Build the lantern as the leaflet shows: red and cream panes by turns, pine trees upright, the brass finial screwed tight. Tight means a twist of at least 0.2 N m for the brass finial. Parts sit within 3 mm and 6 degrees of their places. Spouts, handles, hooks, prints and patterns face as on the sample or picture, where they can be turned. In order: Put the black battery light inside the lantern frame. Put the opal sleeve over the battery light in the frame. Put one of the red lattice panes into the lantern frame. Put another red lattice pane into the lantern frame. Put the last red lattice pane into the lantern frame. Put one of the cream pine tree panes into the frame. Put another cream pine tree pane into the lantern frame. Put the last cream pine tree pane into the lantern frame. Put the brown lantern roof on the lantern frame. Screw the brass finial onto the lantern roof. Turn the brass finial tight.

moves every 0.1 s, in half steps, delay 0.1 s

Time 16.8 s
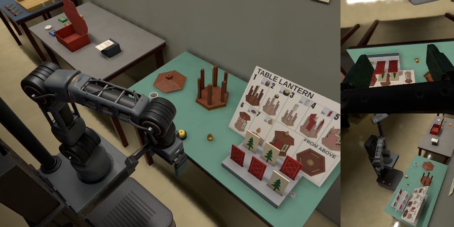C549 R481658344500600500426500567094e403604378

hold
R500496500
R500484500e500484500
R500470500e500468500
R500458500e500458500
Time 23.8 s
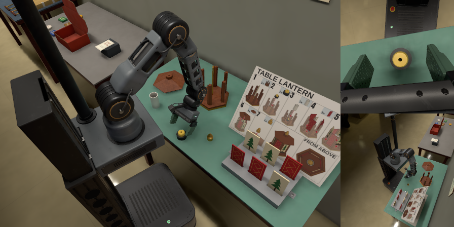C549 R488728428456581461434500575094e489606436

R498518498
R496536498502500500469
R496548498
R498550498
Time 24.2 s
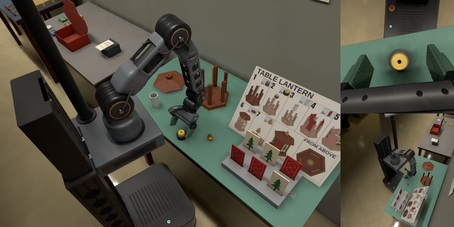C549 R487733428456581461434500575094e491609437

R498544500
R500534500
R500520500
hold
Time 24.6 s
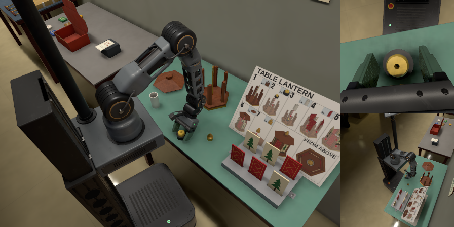C549 R487742427456581461434500575065e495617439

hold
R500498500500500500482
hold
hold
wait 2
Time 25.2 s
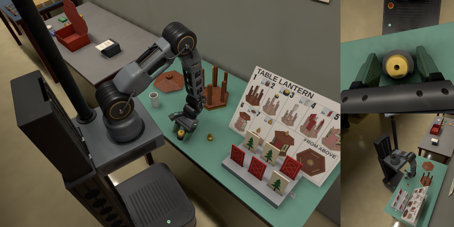C549 R487742427456581461434500575063e496618439

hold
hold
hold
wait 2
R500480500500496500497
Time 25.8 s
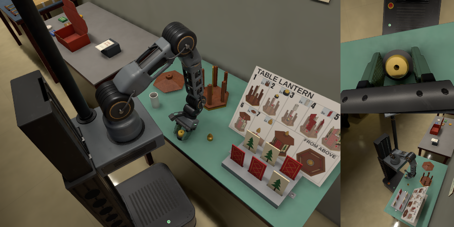C549 R487742427456581461434500575048e496618439

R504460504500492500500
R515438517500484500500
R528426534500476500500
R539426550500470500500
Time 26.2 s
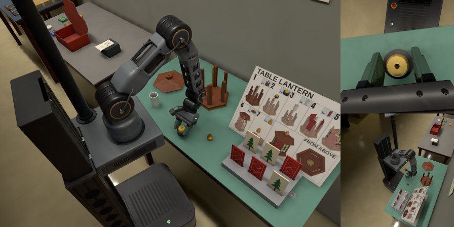C549 R488734429459581459429500570048e492611439

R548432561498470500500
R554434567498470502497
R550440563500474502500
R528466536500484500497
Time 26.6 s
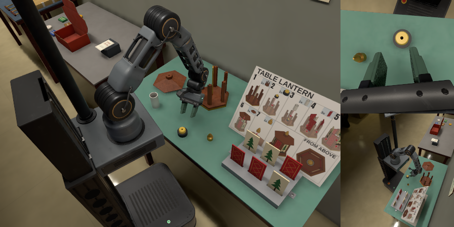C549 R499718443470581450414500551043e483603442

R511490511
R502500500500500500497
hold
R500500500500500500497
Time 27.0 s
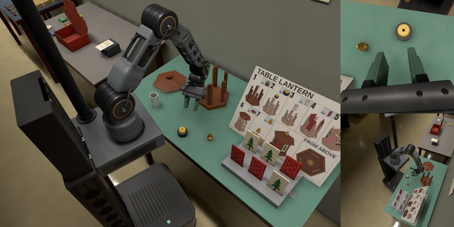C549 R501715446472581449412500548037e481602443

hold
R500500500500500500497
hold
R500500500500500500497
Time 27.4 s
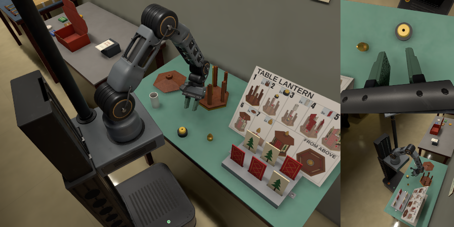C549 R501715446472581449412500547031e481602443

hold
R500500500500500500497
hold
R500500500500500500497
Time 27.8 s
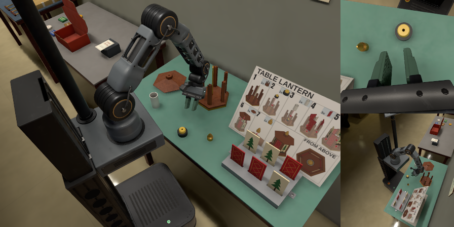C549 R501715446472581449412500547025e481602443

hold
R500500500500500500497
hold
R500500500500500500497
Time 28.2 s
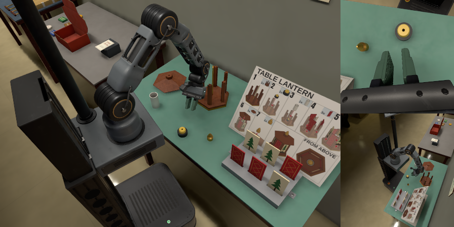C549 R501715446472581449412500547019e481602443

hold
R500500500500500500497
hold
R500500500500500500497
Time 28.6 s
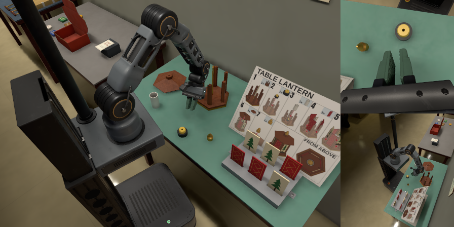C549 R501715446472581449412500547013e481602443

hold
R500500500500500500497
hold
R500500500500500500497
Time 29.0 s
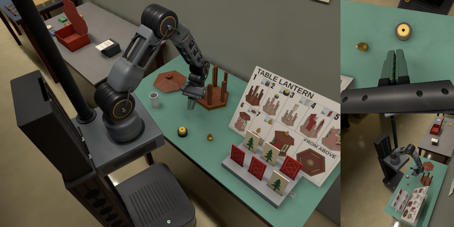C549 R501715446472581449412500547002e481602443

R498504494500498500535
R489514487500496500500
R478530473500492500540
R466546460500486500540
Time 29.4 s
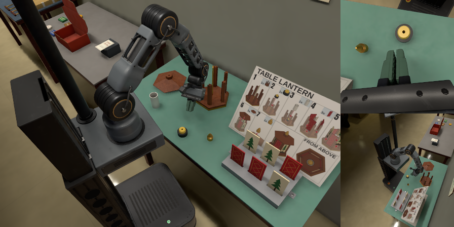C549 R500717444473581448411500546008e481602443

R461554454500484500540
R459554454500484500540
R465546458500486500540
R474532470500488500536
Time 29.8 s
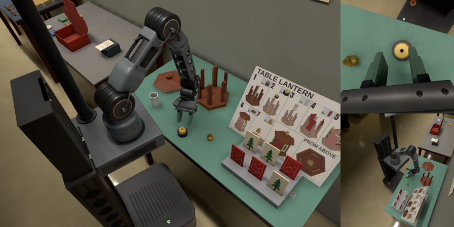C549 R491728434479581445406500535044e483606446

R485520483
R494508494
R500502498
hold
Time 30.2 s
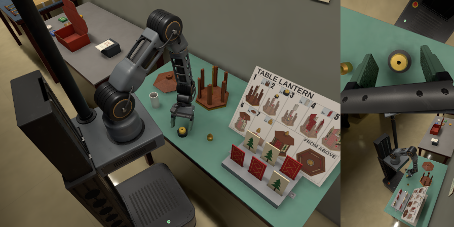C549 R489732431481581444405500532075e484608447

R500500500
R500506500
R500516500500498500500
R500528498500498500488
R502536500
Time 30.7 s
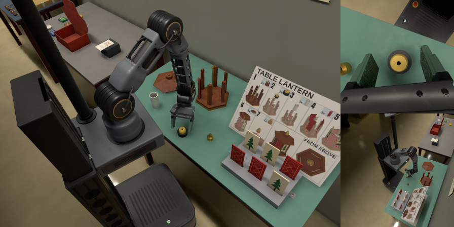C549 R489733431481581444405500531075e485610448

R502536500
R500530500
R500520500
hold
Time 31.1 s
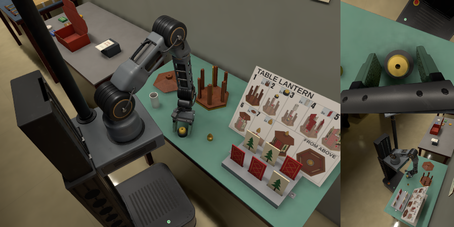C549 R489740431482581444405500531063e488616450

R500502500
R500500500500500500482
hold
hold
hold
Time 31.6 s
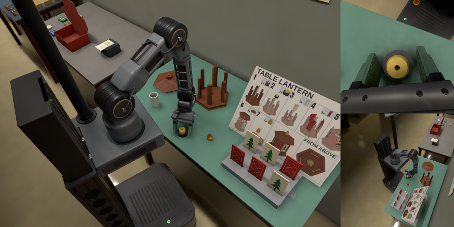C549 R489742431482581444405500531063e488617450

hold
hold
hold
hold
R502478502500498498500
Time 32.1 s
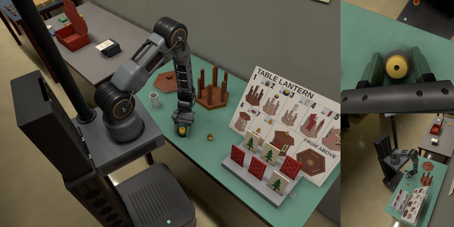C549 R489742431482581444405500531049e488617450

R504456506500496498500
R515434521500490500500
R532420538500486502500
R545418555500484500500
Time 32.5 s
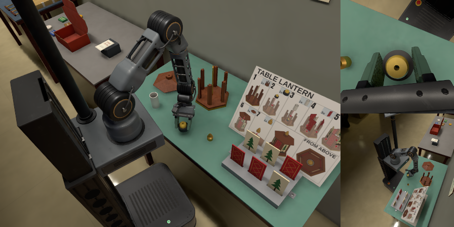C549 R491731434485581443403500526049e484610449

R552424565500484500500
R554428571498484500500
R557428573498484500500
R557428573500484500500
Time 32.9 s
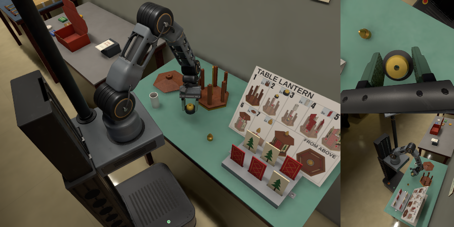C549 R502715448492581442401500514049e477601447

R556430571500484500500
R556430571500484500500
R556430571500484500500
R556430571500484500500
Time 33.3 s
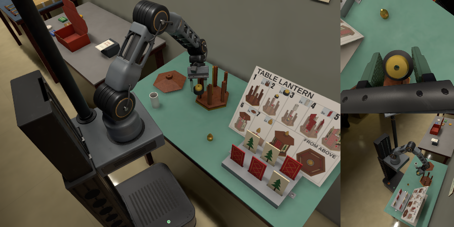C549 R514700463498581441400500503049e474599448

R556430571500484500500
R557430573500484498500
R554434569500484498500
R548452561500484500500
